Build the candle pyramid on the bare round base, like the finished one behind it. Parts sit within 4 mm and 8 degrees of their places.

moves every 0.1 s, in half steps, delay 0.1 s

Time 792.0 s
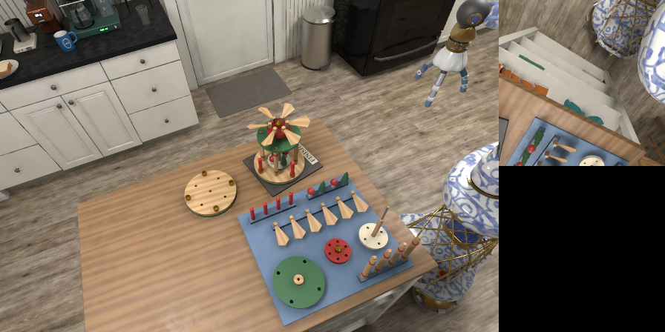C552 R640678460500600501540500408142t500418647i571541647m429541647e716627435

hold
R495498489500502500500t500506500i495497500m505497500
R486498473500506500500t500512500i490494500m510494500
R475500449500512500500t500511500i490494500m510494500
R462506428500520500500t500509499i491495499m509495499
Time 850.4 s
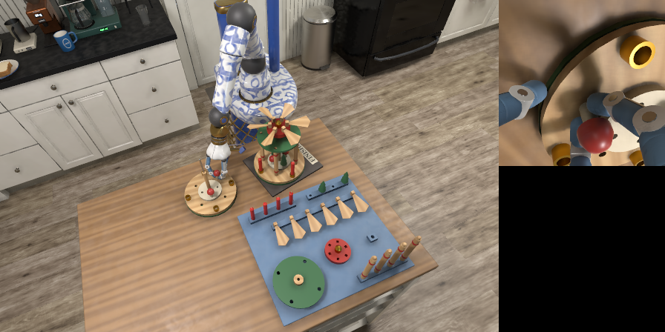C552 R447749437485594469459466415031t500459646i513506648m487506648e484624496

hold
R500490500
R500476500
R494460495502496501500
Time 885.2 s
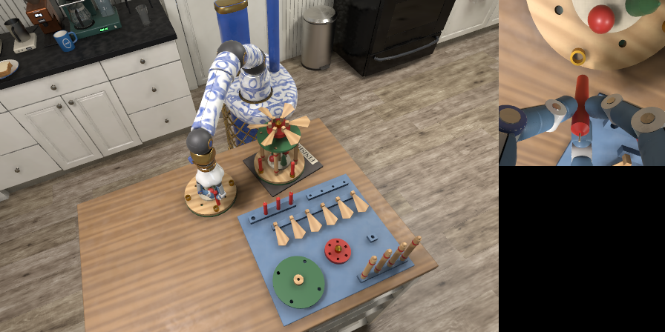C552 R449725398501600494596500527009t500487646i510506647m490506646e473644477

R496520501
hold
hold
hold
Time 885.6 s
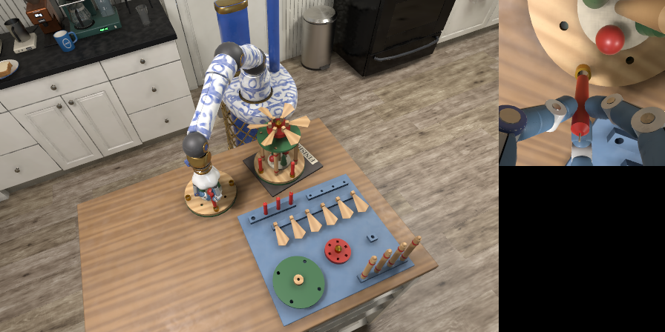C552 R446729399501600494596500528009t500487646i510506647m490506646e472645477

R500500500
R500504500499500496500
R498508501
R498510501
R500510500
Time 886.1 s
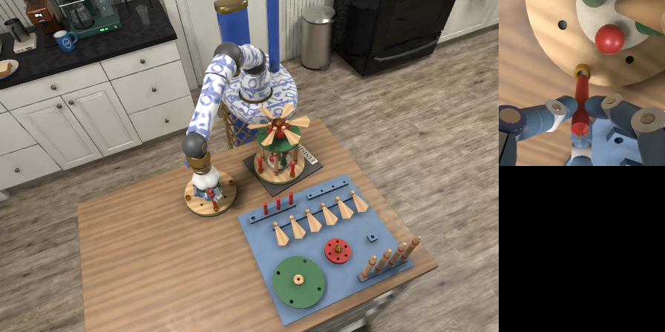C552 R446730399503600494596499528009t500487646i510506647m490506646e471645477

R500508500
R500508500
R501510502
R501510502
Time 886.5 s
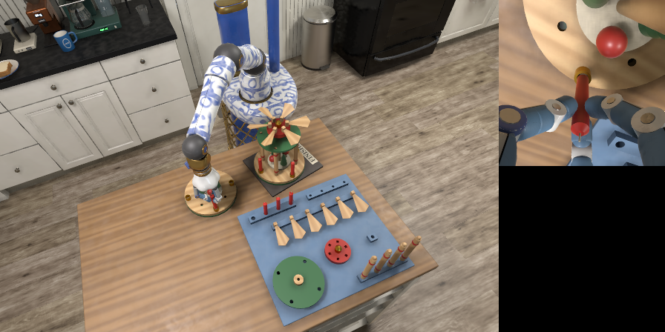C552 R446732399503600494596499528009t500487646i510506647m490506646e471646477

R498508501
R498510501
R500512500
R500512500
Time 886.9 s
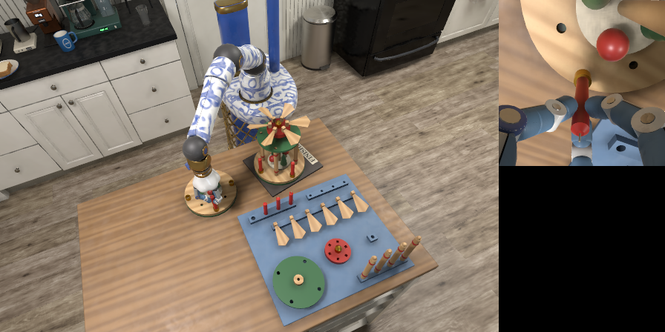C552 R446734399503600494596499528009t500487646i510506646m490506646e471647476

R500512500
R500512500
hold
hold
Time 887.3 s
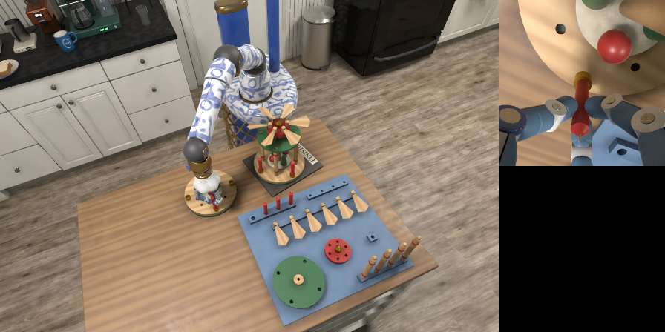C552 R446736399503600494596499528009t500487646i510506646m490506646e471647476

hold
R500502500t500505498i494496497m506496497
Rt500501500i499500500m501500500
R500500500t500499500i501500500m499500500
R501498502t500498500i501501500m499501500
R501488502t500498499i502501499m498501499
R500474500t500497499i502501499m498501499
R504450499t500492500i508505500m492504500
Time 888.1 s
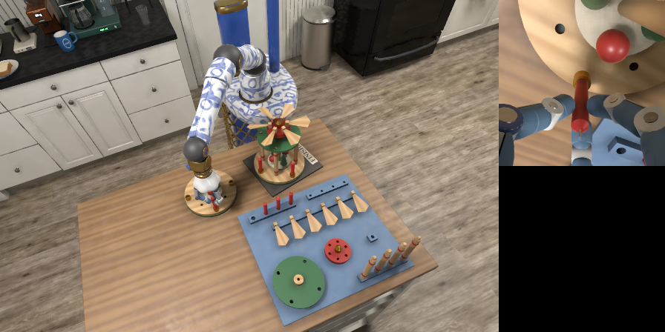C552 R446734399503600494596499528014t500484646i512507646m487507646e471647476

R510430499t500489500i511506500m490506500
R534416494500502500500t500492501
R562420491502506499500m495503500
R590454487504508501500e550494494
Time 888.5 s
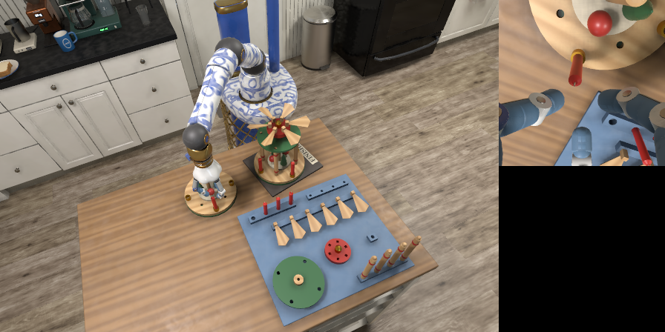C552 R451719398503600493596499526035t500474646i522512646m478512646e473642479

R608496484507508502500t500499500
R613526482507508502500
R611540482504510501500
R604548485504508501500
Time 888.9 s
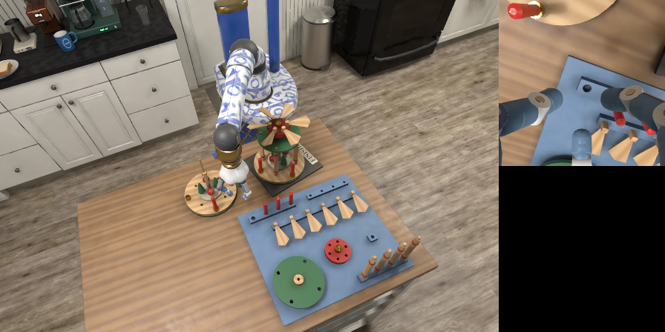C552 R473719395501600498598500520038t500473647i523513646m477513646e484643477

R594548485504506501500
R568542489502504499500
R538532495
R515518500500502500500
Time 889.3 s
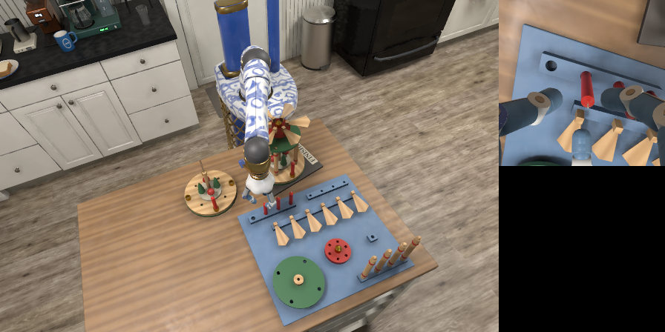C552 R491728392500600500599500516038t500473647i523513646m477513646e493649472

hold
R500500500
hold
R500502500t500503500i498499500m502499500
R500516500t500505500i496498500m503498500
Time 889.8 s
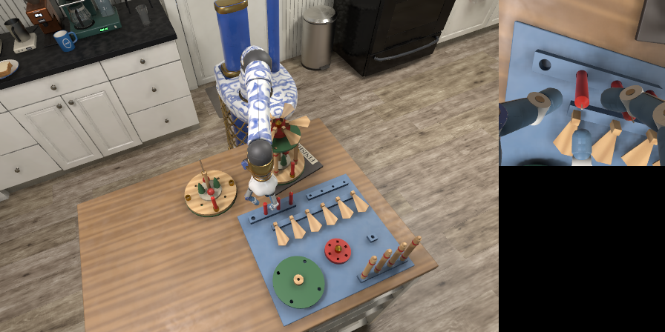C552 R492730392500600500599500515038t500473647i523513646m477513646e494650472

R499530498t500505500m503498500
R499536498t500505500i496498500m504498500
R499534498502500499500t500505500i496498500m504498500
R500520500t500505500i496498500
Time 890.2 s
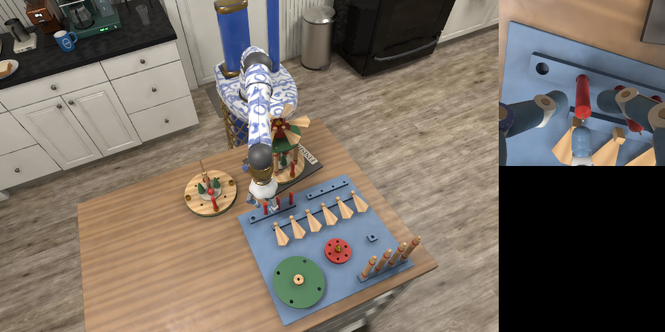C552 R492735392500600500599500515029t500479647i520511646m480511646e494652471

Rt500505500i496498500m504498500
Rt500505500i496498500m504498500
Rt500505500i496498500m504498500
Rt500505500i496498500m504498500
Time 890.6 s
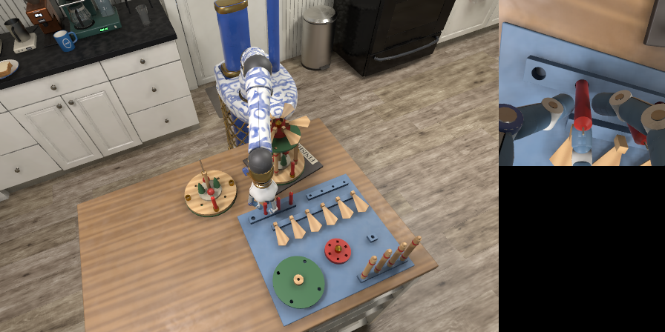C552 R492738392500600501599500515018t500485647i515509646m485509646e494654470

Rt500505500i496497500m504498500
Rt500505500i496497500m504498500
Rt500502498i497498498m503498498
Rt500505496i492495495m507495495
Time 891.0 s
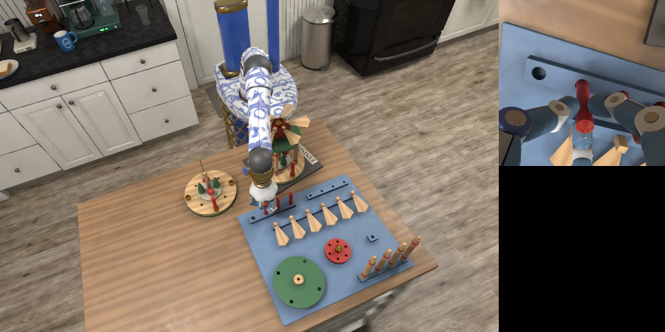C552 R492738392500600501599500515011t500489647i512507647m488508647e494654470

Rt500509494i488493492m512493492
hold
Rm511494494
R500498500
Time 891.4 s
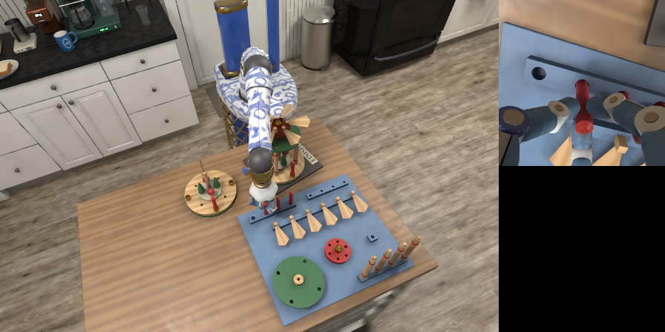C552 R492738392500600501599500515009t500489646i511507646m488507646e494654470

R500492500
R500484500
R500476500
R497472505
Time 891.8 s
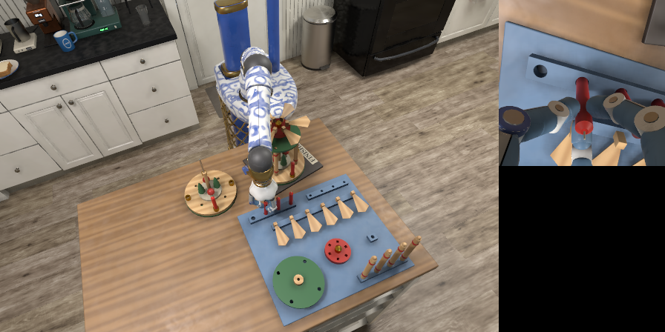C552 R492736391500600501599500515009t500489646i511507646m488507646e494653470

R479470523
R458472543
R437476564
R423480578
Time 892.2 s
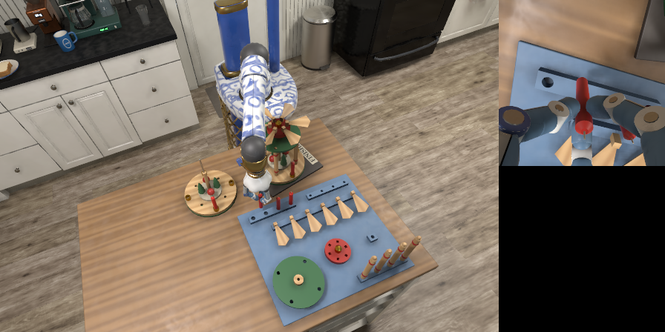C552 R484729400500600500599500515009t500489646i511507646m488507646e491642477

R419484586e476432561
R419488588
R422492583
R426498575
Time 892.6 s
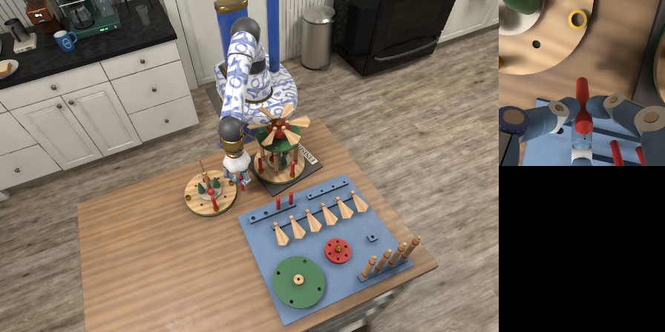C552 R469727416501600500599499515009t500489646i511507646m488507646e486632487

R448506557
R468512534
R485510515
hold
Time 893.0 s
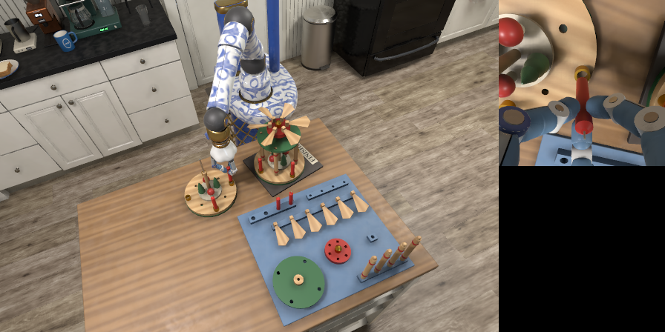C552 R459729427501600501599499515009t500489646i511507646m488507646e482626494

hold
hold
R500502500499500498500
R498506501497500497500
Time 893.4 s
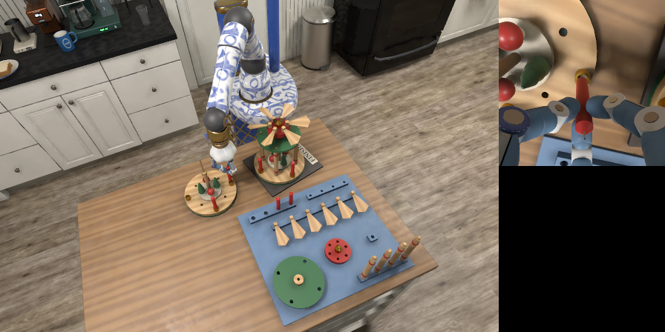C552 R459729427501600501599499515009t500489646i511507646m488507646e481626494

R498508501496500495500
R500510500
R500510500
R500510500
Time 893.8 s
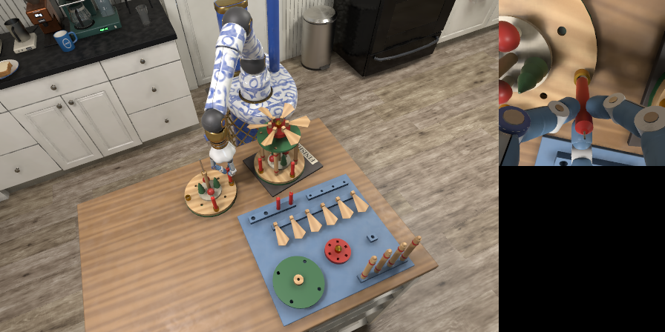C552 R459731427503600499599497515009t500489646i511507646m488507646e480626494

R500510500
R500512500
R500512500
R501512502
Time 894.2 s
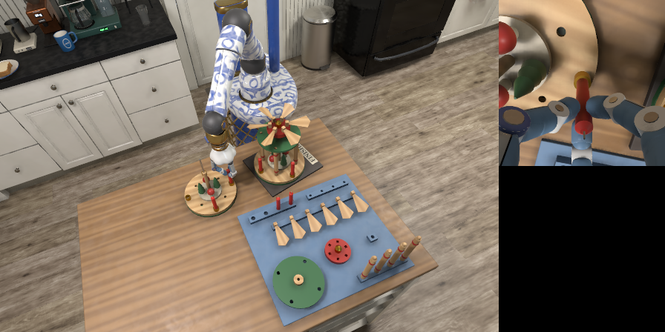C552 R459733427503600499599497515009t500489646i511507646m488507646e480627493

R501512502
R500512500
hold
R500504500
